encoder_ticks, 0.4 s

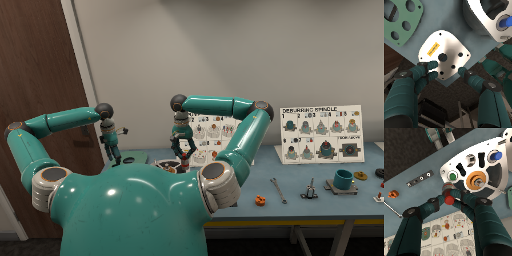R joints 106 59 -70 115 106 -93 13, 390 -110 234, 1 -1 -100, 39 92 0, 9, tips 0 -13 144, 12 12 146, -12 14 146. L joints 96 72 -68 116 -79 92 -74, 415 204 205, 2 1 -100, -77 -63 -2, 38, tips 0 28 146, 12 -27 146, -12 -27 147. Torso joints 470. Base. Camera -506 -210 828, 89 6 -46, 4 -100 -6
3253,2717,1249,3356,3255,992,2201,9,0,-13,144,12,12,146,-12,14,146,3144,2864,1270,3369,1150,3094,1203,38,0,28,146,12,-27,146,-12,-27,147,470,0,0,2048

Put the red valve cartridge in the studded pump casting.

3287,2566,1235,3326,3246,1012,2247,0,0,-1,139,12,4,142,-12,2,141,3142,2863,1268,3369,1149,3092,1203,38,0,28,146,12,-27,146,-12,-27,147,470,0,0,2048
